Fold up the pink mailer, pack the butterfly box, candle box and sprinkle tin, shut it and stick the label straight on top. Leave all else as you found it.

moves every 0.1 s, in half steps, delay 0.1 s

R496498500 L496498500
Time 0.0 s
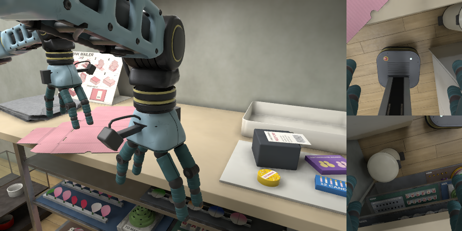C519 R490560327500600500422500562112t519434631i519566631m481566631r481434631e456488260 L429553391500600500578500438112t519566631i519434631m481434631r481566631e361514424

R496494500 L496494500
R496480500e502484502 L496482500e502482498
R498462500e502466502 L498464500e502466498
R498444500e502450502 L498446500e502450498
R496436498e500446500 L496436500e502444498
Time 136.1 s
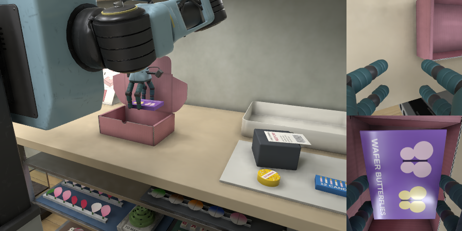C519 R464563463501600500460500408079t519453631i519547631m481548632r481453631e515487407 L402552475536593496582466454039t519528631i519473631m481472631r481528631e313502445

R400502547
R434502531502506502500
R466500514
hold
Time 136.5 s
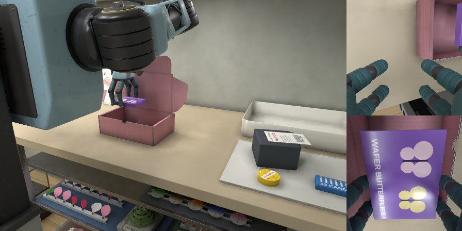C519 R449563471501600500456500410079t519453631i519547631m481548632r481453631e500490417 L402552475536593496582466454039t519528631i519473631m481472631r481528631e313502445

R496500498
hold
hold
hold
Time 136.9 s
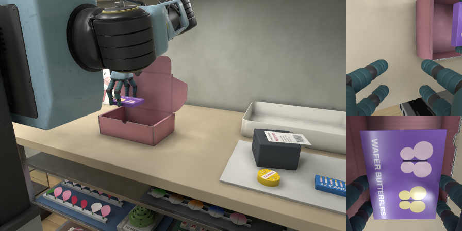C519 R447564472500600500455500411079t519453631i519547631m481548632r481453631e498491417 L403552475536593496582466454039t519528631i519473631m481472631r481528631e313502445

hold
R502498496
R504498496
hold
hold
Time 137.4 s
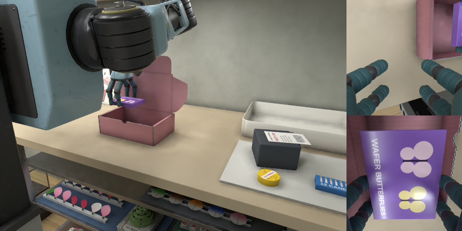C519 R447564472500600500455500411079t519453631i519547631m481548632r481453631e498491417 L402552475536593496582466454039t519528631i519473631m481472631r481528631e313502445

hold
R502512496
R502530496
R502560496
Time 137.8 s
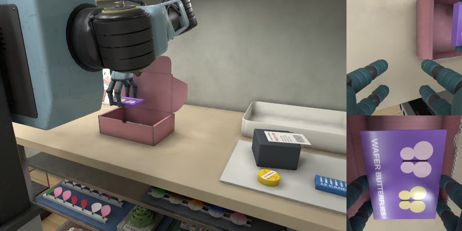C519 R448565472500600500455500411079t519453631i519547631m481548632r481453631e499491417 L402552475536593496582466454039t519528631i519473631m481472631r481528631e313502445

R500584498
R500602498
R500604498
R500588496
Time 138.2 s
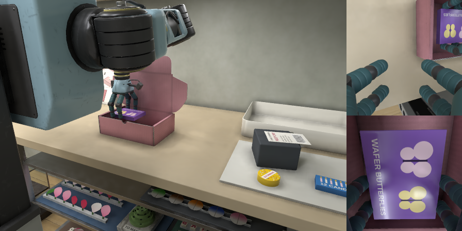C519 R448579472500600500455500411079t519453631i519547631m481548632r481453631e497497419 L402552475536593496582466454039t519528631i519473631m481472631r481528631e313502445

R500566496
R502542496
R500526496
R500512496
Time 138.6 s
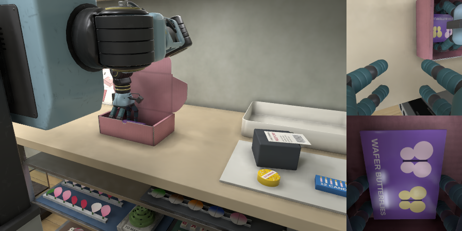C519 R448590472500600500455500411079t519453631i519547631m481548632r481453631e495504420 L402552475536593496582466454039t519528631i519473631m481472631r481528631e313502445

hold
hold
hold
Rt500503500i500495500m500496500r500505500
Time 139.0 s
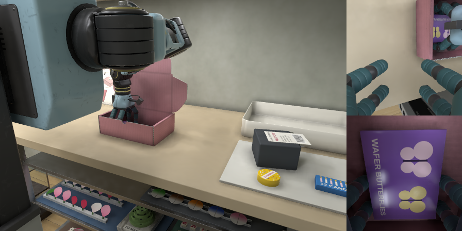C519 R448591472500600500455500411079t519452631i519548631m481548631r481452631e495505420 L402552475536593496582466454039t519528631i519473631m481472631r481528631e313502445

Rt500499500i500499500m500499500r500499500
Rt500498500i500502500m500502500r500498500
Rt500496500i500504500m500504500r500496500
Rt500494500i500507500m500506500r500494500
Rm500506500
Ri500504500m500504500
hold
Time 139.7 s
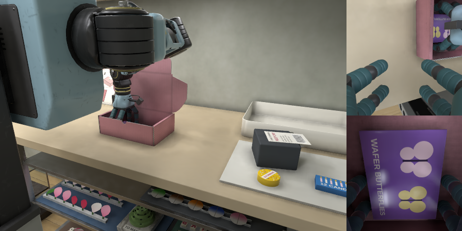C519 R448591472500600500455500411092t519446631i519554631m481553632r481447631e495505420 L402552475536593496582466454039t519528631i519473631m481472631r481528631e313502445

R502490498
R502472498
R500440498
R500406496
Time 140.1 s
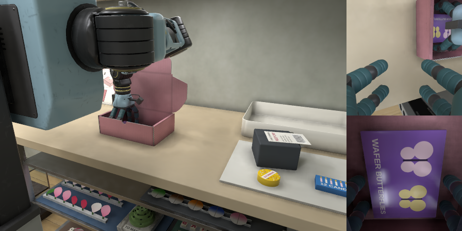C519 R448590472500600500455500411094t519445631i519555631m481555632r481445631e495504420 L402552475536593496582466454039t519528631i519473631m481472631r481528631e313502445

R505386494
R513380489
R535402474
R570436451
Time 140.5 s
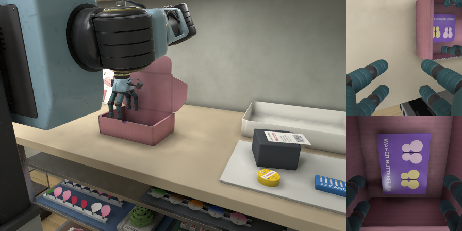C519 R448573471500600501455501411094t519445631i519555631m481555632r481445631e499495418 L402552475536593496582466454039t519528631i519473631m481472631r481528631e313502445

R602468431e595458440
R624488417e609470423
R633498410e610480409
R633504406e605494401
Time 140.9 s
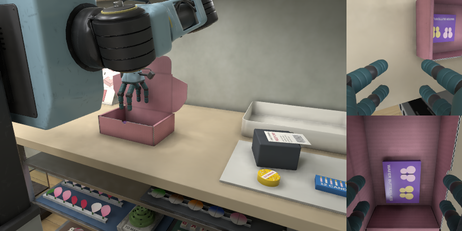C519 R462565462500600501455501411094t519445631i519555631m481555632r481445631e513487409 L403552475536593496582466454039t519528631i519473631m481472631r481528631e313502445

R633504406498502500500e597496390
R633504408
R635504408
R635504406
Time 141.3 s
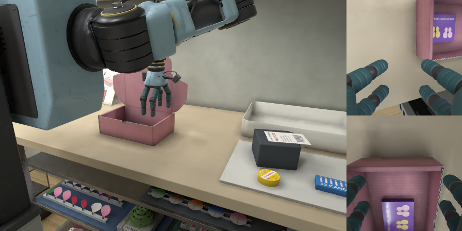C519 R482565449500600501455501411094t519445631i519555631m481555632r481445631e531486390 L403552475536593496582466454039t519528631i519473631m481472631r481528631e313502444

R635504406
R633504406
R633504408
R633506408
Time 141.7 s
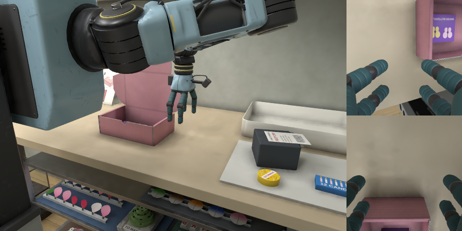C519 R504565434500600501455501411094t519445631i519555631m481555632r481445631e542490366 L403552475536593496582466454039t519528631i519473631m481472631r481528631e313502444

R633506406
R633506406
R633504406498502498500
R633504408
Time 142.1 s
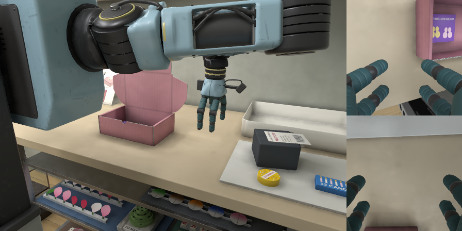C519 R530566418499600501455501411094t519445631i519555631m481555632r481445631e543500342 L403552475536593496582466454039t519528631i519472631m481472631r481528631e313502445

R633504408
R635504406
R635504406
R633504406
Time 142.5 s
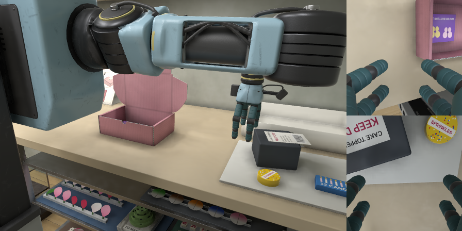C519 R552566403499600501454501411094t519445631i519555631m481555632r481445631e539508327 L403552475536593496582466454039t519528631i519473631m481472631r481528631e313502445

R633504406
R633504406e491512487
R633504406e500504500
R631504408498502498500e505500511
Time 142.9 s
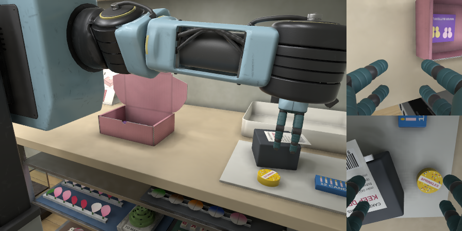C519 R572567390499600501454501411094t519445631i519555631m481555632r481445631e536510321 L403552475536593496582466454039t519528631i519473631m481472631r481528631e313502445

R618504416
R592502432
R561500454
R531500475
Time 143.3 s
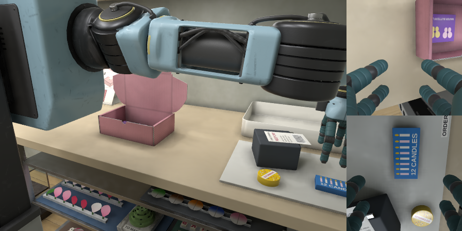C519 R595568374499600501453500412094t519445631i519555631m481555632r481445631e537509324 L403552475536593496582466454039t519528631i519473631m481472631r481528631e313502445

R511500489
hold
hold
R498498498
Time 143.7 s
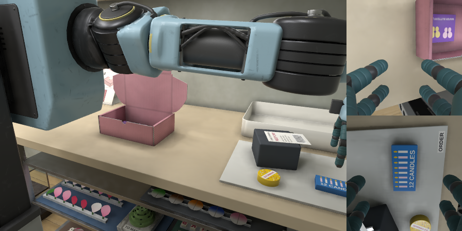C519 R599568371500600501453500412094t519445631i519555631m481555632r481445631e538509325 L403552475536593496582466454039t519528631i519473631m481472631r481528631e313502445

hold
hold
R496498500
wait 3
R498506500t500505500i500495500m500495500r500505500
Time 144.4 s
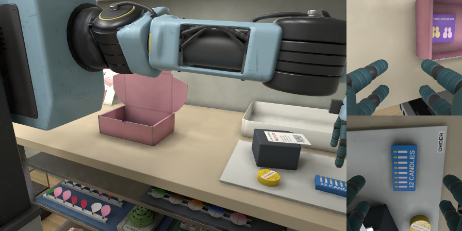C519 R599568371500600500453500412094t519445631i519555631m481555632r481445631e538509325 L403552475536593496582466454039t519528631i519473631m481472631r481528631e313502445

R498518500t500511500i500489500m500489500r500511500
R498544498500502500500t500511500i500489500r500511500
R500566498t500506500i500495500m500495500r500505500
R500582498t500507500i500489500m500489500r500511500
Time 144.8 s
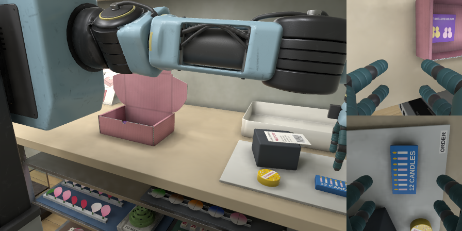C519 R599572371500600500453500412075t519455631i519546631m481546632r481454631e538509325 L403552475536593496582466454039t519528631i519473631m481472631r481528631e313502445

R498584500t500503500i500496500m500497500r500504500
R498572498t500501500i500499500m500500499r500501500
R498554500500500498500t500499500i500501500m500500499r500499500
R498534498
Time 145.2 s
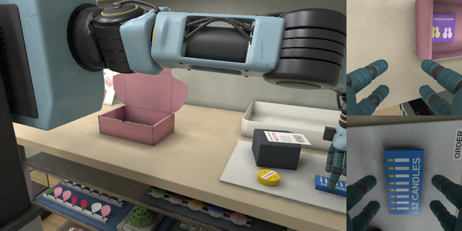C519 R599586371499600500452500412067t519458631i519542631m481543631r481459631e540508329 L403552475536593496582466454039t519528631i519473631m481472631r481528631e313502445

R498520500m500499500
R496510498
hold
hold
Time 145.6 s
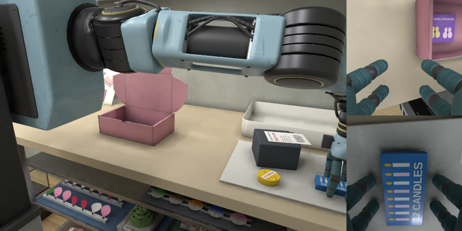C519 R599590371500600500452500412068t519458631i519542631m481542631r481458631e540508330 L403552475536593496582466454039t519528631i519473631m481472631r481528631e313502445

hold
Rt500504500i500496500m500495500r500504500
hold
Rt500505500i500496500m500495500r500504500
Rt500505500i500496500m500495500r500505500
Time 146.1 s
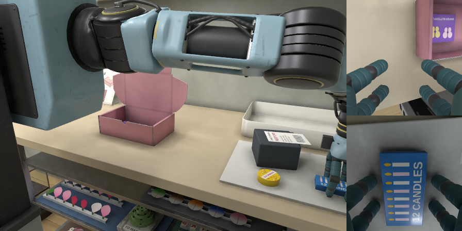C519 R599590371500600500452500412063t519461631i519540631m481539631r481461631e540508330 L403552475536593496582466454039t519528631i519473631m481472631r481528631e313502445

Rt500505500i500495500m500495500r500505500
Rt500505500m500495500r500505500
Rt500505500i500495500m500495500r500505500
Rt500505500i500495500m500495500r500505500
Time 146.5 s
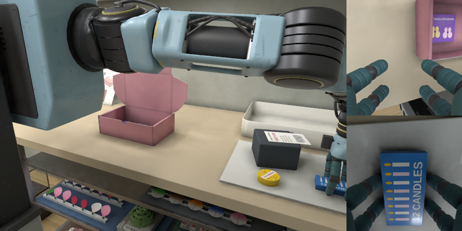C519 R599590371500600500452500412053t519466631i519535631m481534631r481465631e540508330 L403552475536593496582466454039t519528631i519473631m481472631r481528631e313502445

Rt500505500i500495500m500495500r500505500
Rt500500499i500499500m500501500r500502500
Rt500503499i500494499m500495499r500506499
Rt500507499i500489498m500489498r500511498
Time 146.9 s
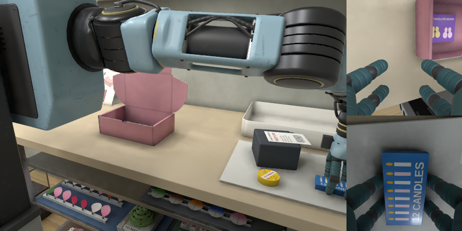C519 R599590371500600500452500412047t519469631i519533632m481532631r481468632e540508330 L403552475536593496582466454039t519528631i519473631m481472631r481528631e313502445

R498496500t500508499m500488498
R498486500r500510498
R498470500i500490498
R498436498
